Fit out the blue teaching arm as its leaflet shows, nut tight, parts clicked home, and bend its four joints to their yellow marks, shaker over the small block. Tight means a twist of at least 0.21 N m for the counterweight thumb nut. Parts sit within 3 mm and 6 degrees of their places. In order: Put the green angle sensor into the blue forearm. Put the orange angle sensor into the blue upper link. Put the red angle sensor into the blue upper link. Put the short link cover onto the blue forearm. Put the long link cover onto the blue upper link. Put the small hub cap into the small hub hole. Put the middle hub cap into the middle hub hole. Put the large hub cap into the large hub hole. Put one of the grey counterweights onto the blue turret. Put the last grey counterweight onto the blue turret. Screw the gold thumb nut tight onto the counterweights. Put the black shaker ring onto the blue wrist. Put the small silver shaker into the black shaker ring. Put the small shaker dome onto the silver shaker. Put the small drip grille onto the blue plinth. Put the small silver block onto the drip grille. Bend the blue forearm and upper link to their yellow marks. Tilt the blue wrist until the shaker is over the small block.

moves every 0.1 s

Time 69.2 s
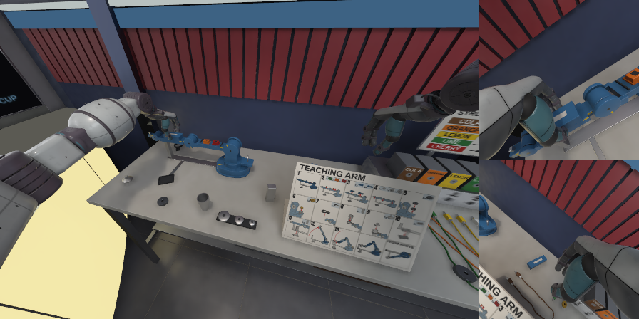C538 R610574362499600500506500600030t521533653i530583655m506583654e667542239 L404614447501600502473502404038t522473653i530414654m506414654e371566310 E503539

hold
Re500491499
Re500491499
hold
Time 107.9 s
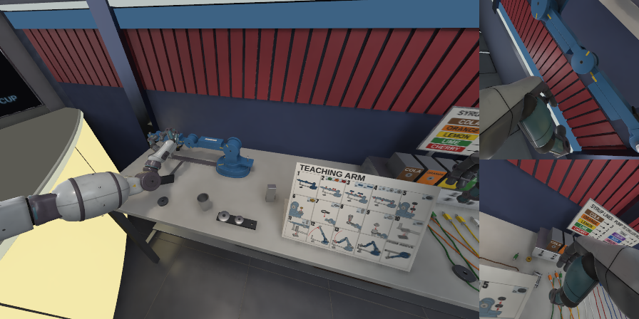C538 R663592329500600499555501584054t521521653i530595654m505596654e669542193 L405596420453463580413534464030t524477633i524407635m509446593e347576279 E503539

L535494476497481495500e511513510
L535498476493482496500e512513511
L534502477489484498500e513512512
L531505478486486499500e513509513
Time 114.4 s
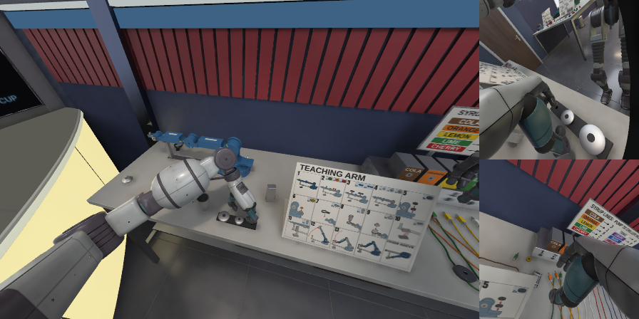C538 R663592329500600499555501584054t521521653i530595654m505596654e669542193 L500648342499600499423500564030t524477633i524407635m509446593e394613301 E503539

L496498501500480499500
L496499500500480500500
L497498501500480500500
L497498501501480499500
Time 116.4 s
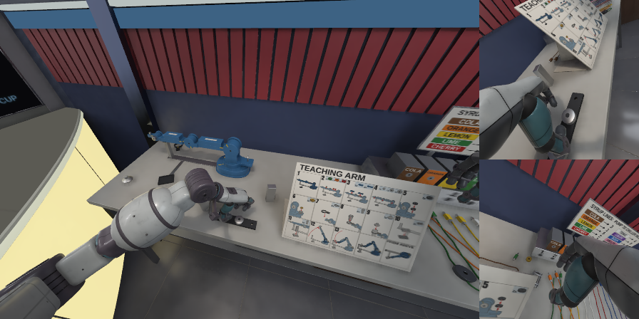C538 R663592329500600499555501584054t521521653i530595654m505596654e668542193 L496648343500600500413500450030t524477633i524407635m509446593e377623276 E503539

hold
L501501500
L503504496
L505507493
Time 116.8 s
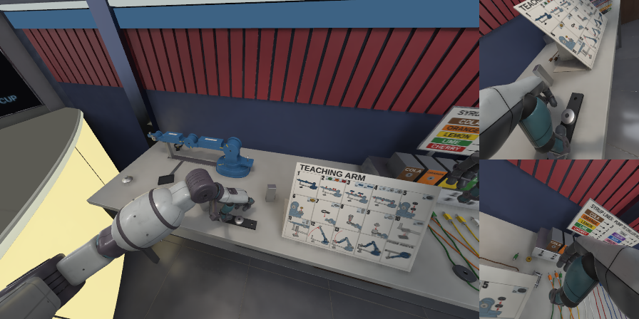C538 R663592329500600499555501584054t521521653i530595654m505596654e669542193 L496649342500600500413500450030t524477633i524407635m509446593e378623276 E503539

L505509492
L504510494
L503511496
L502510498
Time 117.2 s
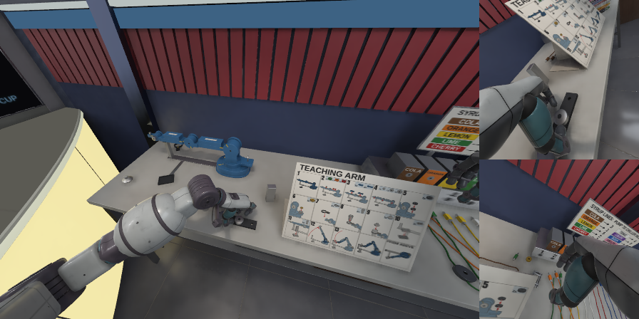C538 R663592329500600499555501584054t521521653i530595654m505596654e668542193 L498653340500600500413500450030t524477633i524407635m509446593e378625274 E503539

L501506499
hold
hold
Lt500498500i500502500
Lt500495500i500505500
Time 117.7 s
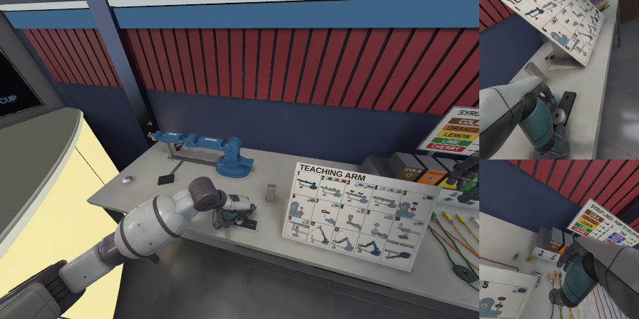C538 R663592329500600499555501584054t521521653i530595654m505596654e668542193 L498655339500600500413500450029t524476633i524408635m509446593e379626273 E503539

hold
Lt500496500i500505500
Lt500497500i500505500
Lt500497500i500505500
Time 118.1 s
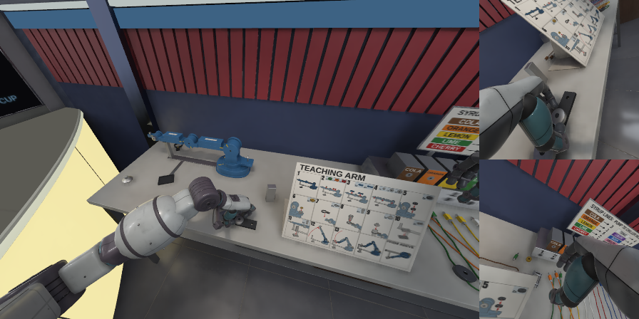C538 R663592329500600499555501584054t521521653i530595654m505596654e668542193 L498655339500600500413500450020t524471633i525414635m509446593e379626273 E503539

Lt500497500i500505501
Lt500499500i500500501
Lt500498499i500503499m500500499
Lt501494497i501507496m500501496
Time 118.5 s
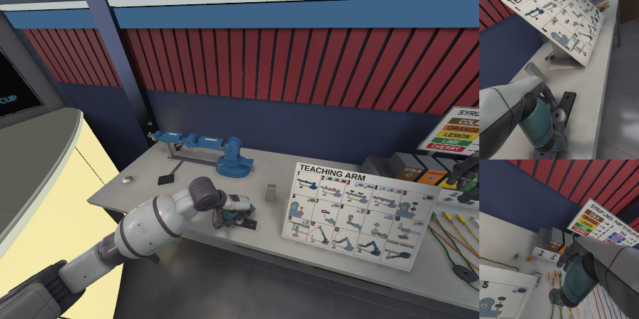C538 R663592329500600499555501584054t521521653i530595654m505596654e668542193 L498655339500600500413500450017t524469633i526417635m509446592e379626273 E503539

Lt501491496i502510495
Lm500500496
Lt501489497i502511496m500500496
Lm500500496
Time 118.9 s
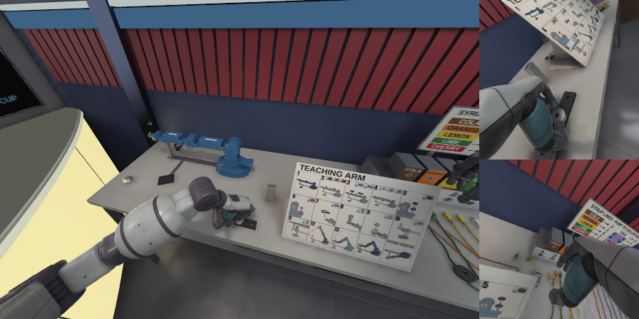C538 R663592329500600499555501584054t521521653i530595654m505596654e668542193 L498655339500600500413500450015t524468633i526418635m509446587e379626273 E503539

Lm500500496
L500499500m500500496
L499492502501501501500
L497484504502502502500m500500496
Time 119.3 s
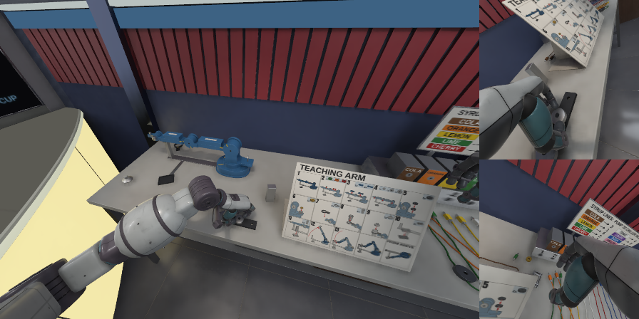C538 R663592329500600499555501584054t521521653i530595654m505596654e669542193 L498652340499600501413500451015t524468634i526418635m509446582e379625274 E503539

L494481507503504503500
L492484509505505504500
L489485514508508506500m500498499
L486485517510510508500
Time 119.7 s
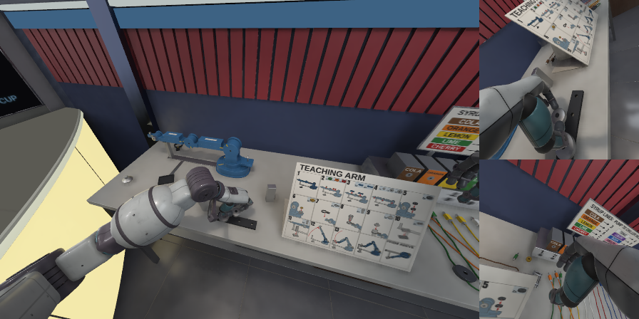C538 R663592329500600499555501584054t521521653i530595654m505596654e668542193 L494646345493599510409498459016t524468634i526418635m509445579e377621278 E503539

L483483520511511509500
L482483521511512509500
L482484522512512509500
L481486522512512509500
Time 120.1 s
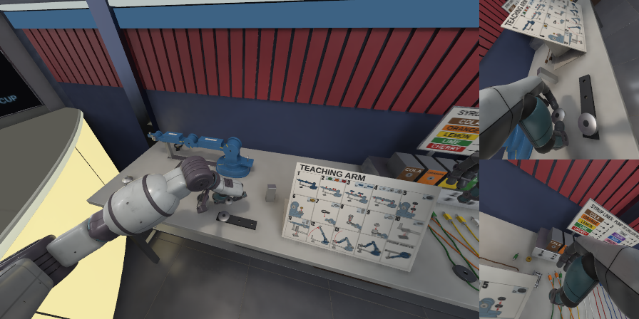C538 R663592329500600499555501584054t521521653i530595654m505596654e668542193 L486639354484594529404491474016t524468634i526418635m509444579e373613284 E503539

L481487522512512509500
L480488523512512510500
L480489523512512510500
L480491523512512509500
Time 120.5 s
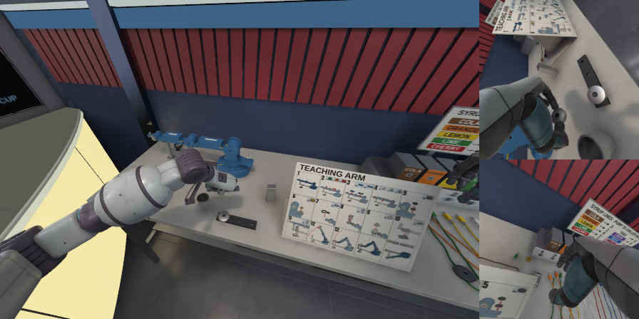C538 R663592329500600499555501584054t521521653i530595654m505596654e668542193 L477634365478585548402481489016t524468634i526418635m509444579e368605286 E503539

L479492524512512509500
L479494524512512509500
L478494525513512509500
L478496525513512509500
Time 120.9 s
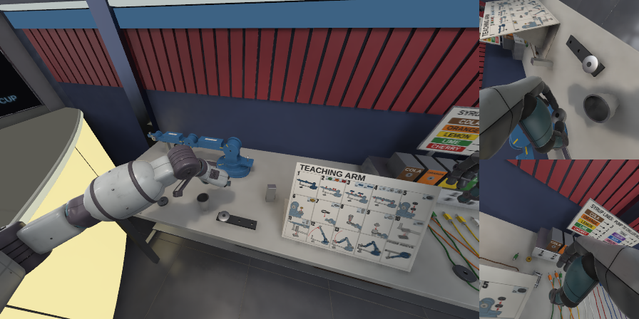C538 R663592329500600499555501584054t521521653i530595654m505596654e668542193 L469631376478572566405470502016t524468634i526418635m509444579e363599285 E503539

L477495525512512510500
L478495525512512510500
L477496525512512509500
L477497525512512509500
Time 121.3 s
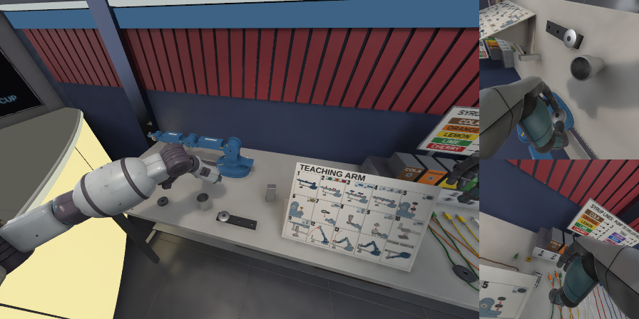C538 R663592329500600499555501584054t521521653i530595654m505596654e668542193 L459629387482557580411456511016t524468634i526418635m509444579e358593283 E503539

L477495525513512509500
L477496525513513509500
L477496525512513509500
L476496526512512510500
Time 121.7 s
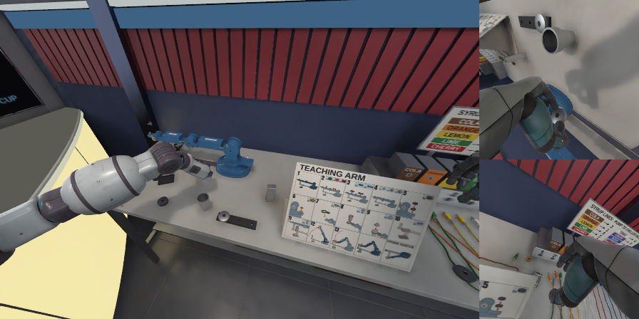C538 R663592329500600499555501584054t521521653i530595654m505596654e669542193 L450626398491540591420442518016t524468634i526418635m509444579e353588281 E503539

L476496526513512510500
L477496526513512509500
L476495526512512509500
L476496526512512509500
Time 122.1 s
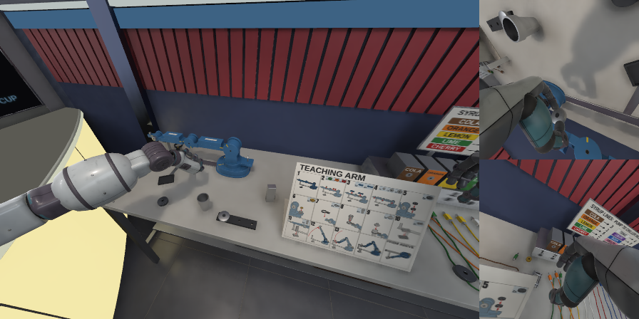C538 R663592329500600499555501584054t521521653i530595654m505596654e669542193 L441624409504523597432429519016t524468634i526418635m509444579e350583279 E503539

L476496527513512509500
L476496527512512509500
L478496525511512509500
L481496522510510508500
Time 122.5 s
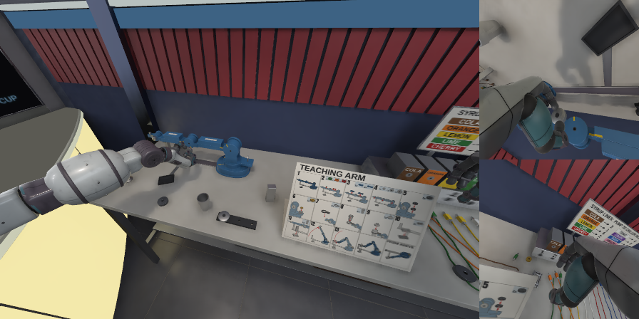C538 R663592329500600499555501584054t521521653i530595654m505596654e669542193 L432621420518507598445418516016t524468634i526418635m509444579e348578279 E503539

L485498518508508506500
L489498516506506505500e501492505
L494498516504504503500
L498498515503502502500
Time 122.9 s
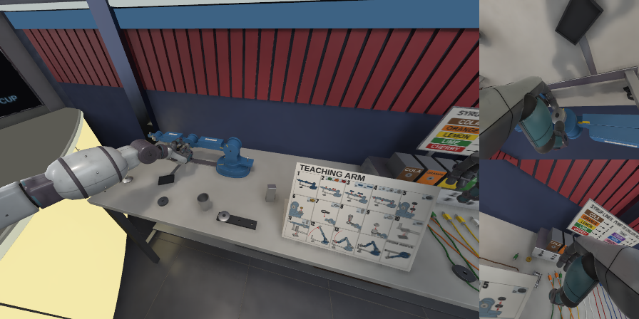C538 R663592329500600499555501584054t521521653i530595654m505596654e669542193 L428621427525501597451414514016t524468634i526418635m509444579e349576282 E503539

L501501509
L500500504
hold
hold
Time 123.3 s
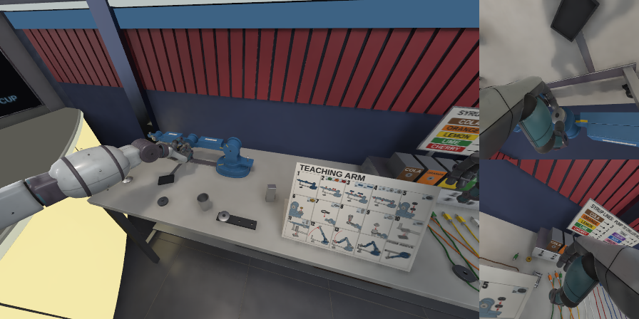C538 R663592329500600499555501584054t521521653i530595654m505596654e668542193 L428621429526500597451414513016t524468634i526418635m509444579e350576283 E503539

L500500500
L501500502
L503500504
L503500505
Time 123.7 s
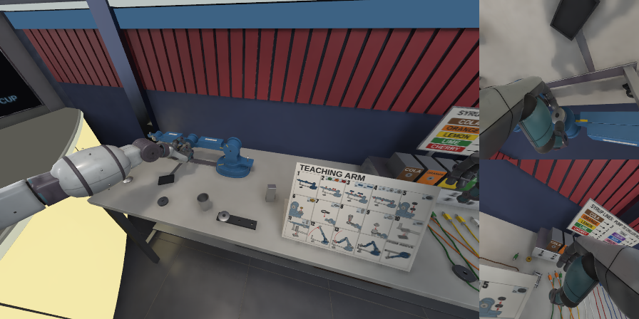C538 R663592329500600499555501584054t521521653i530595654m505596654e669542193 L429621430526500597451414513016t524468634i526418635m509444579e350576284 E503539

L502500505
L501500505
L501500504
hold
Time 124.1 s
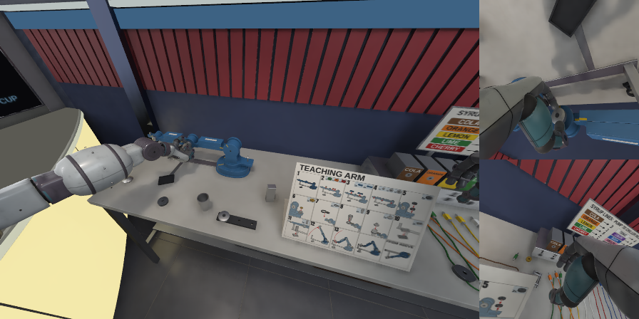C538 R663592329500600499555501584054t521521653i530595654m505596654e669542193 L429621432526500597451414513016t524468634i526418635m509444579e351577286 E503539

hold
L500501501
hold
Lt501489496i502512496
L500501502t502484493i503517493
L501500503t502483493
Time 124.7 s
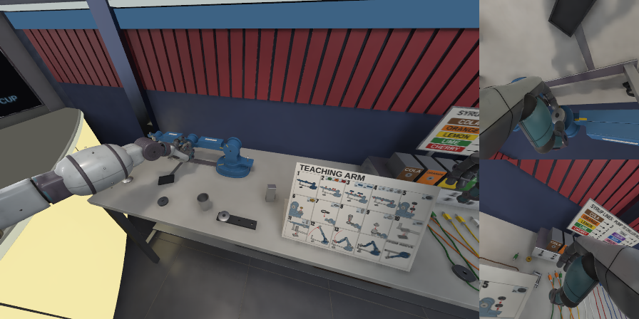C538 R663592329500600499555501584054t521521653i530595654m505596654e668542193 L430621432526500597451414513016t524468634i526418635m509444579e352577286 E503539

L501500505t502482492i503518492
L501501506t502482493
L501501507i503519492
L502501508
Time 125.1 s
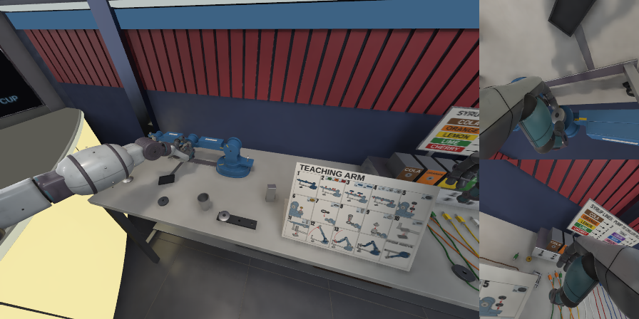C538 R663592329500600499555501584054t521521653i530595654m505596654e669542194 L430621432526500597451414513016t524468633i526418635m509444579e352577287 E503539

L502500510
L502500511
L502501512
L500502502
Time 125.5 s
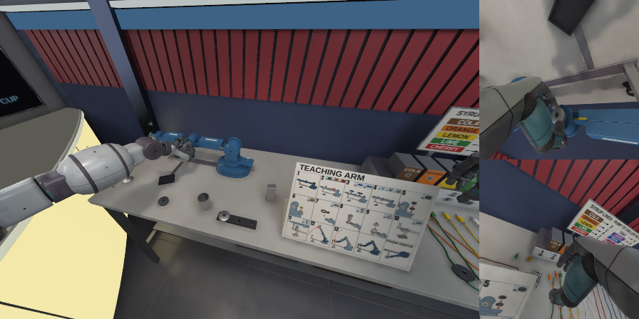C538 R663592330500600499555501584054t521521653i530595654m505596654e669542194 L430621433526500597451414513016t524468633i526417635m509444579e353577288 E503539

hold
L501501503
hold
hold
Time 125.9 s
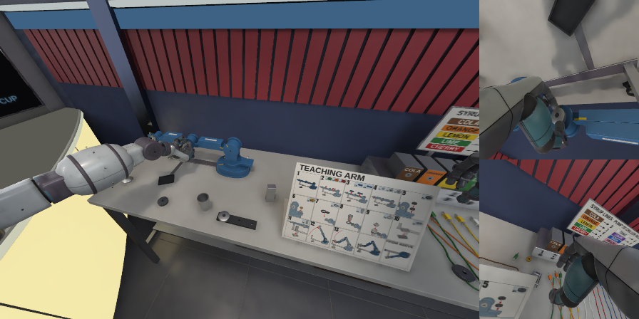C538 R663592329500600499555501584054t521521653i530595654m505596654e669542194 L430621432525500597451414513016t524468633i526418635m509444579e352577286 E503539

hold
L500501501
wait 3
L500500500
hold
